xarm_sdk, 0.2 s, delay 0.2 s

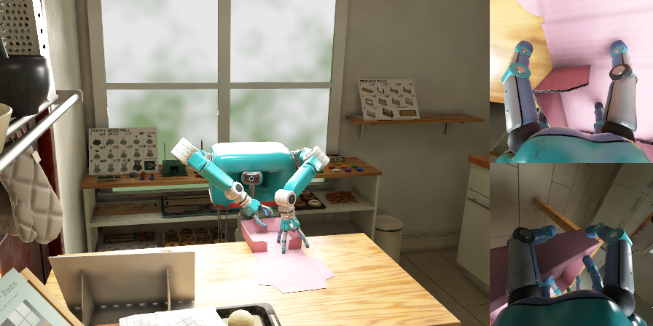R 342 17 52, -1 71 -70, 40 64 65, 59, tips 0 -37 122, 36 0 122, 0 36 123, -38 0 123. L 551 93 23, 0 19 -98, 69 -71 -14, 126, tips 0 73 123, 73 0 123, 0 -71 123, -73 0 124. Base. Camera 2333 -434 891, -95 17 -27, 17 99 2
right.set_servo_cartesian([342.1, 16.9, 51.8, 137.3, -17.2, 163.2])
right.set_gripper_position(400)
right.move_thumb(0.0, -36.7, 122.4)
right.move_index(35.6, 0.0, 122.3)
right.move_middle(0.0, 36.1, 122.6)
right.move_ring(-37.9, 0.0, 123.4)
left.set_servo_cartesian([551.4, 92.9, 23.3, -172.1, -7.8, 43.0])
left.set_gripper_position(850)
left.move_thumb(0.0, 73.4, 123.4)
left.move_index(72.8, 0.0, 122.9)
left.move_middle(0.0, -71.3, 123.1)
left.move_ring(-72.6, 0.0, 123.5)
base.move(0.0, 0.0, 0.0)

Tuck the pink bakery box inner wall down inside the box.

right.set_servo_cartesian([345.2, 26.0, 53.1, 144.0, -18.2, 149.2])
right.set_gripper_position(469)
right.move_thumb(0.0, -41.5, 122.6)
right.move_index(40.8, 0.0, 123.2)
right.move_middle(0.0, 41.5, 123.4)
right.move_ring(-41.4, 0.0, 123.0)
left.set_servo_cartesian([548.4, 94.1, 9.6, -170.4, -9.6, 42.8])
left.set_gripper_position(796)
left.move_thumb(0.0, 69.9, 124.3)
left.move_index(72.7, 0.0, 123.0)
left.move_middle(0.0, -71.2, 123.4)
left.move_ring(-72.6, 0.0, 123.7)
base.move(0.1, 0.0, 0.0)
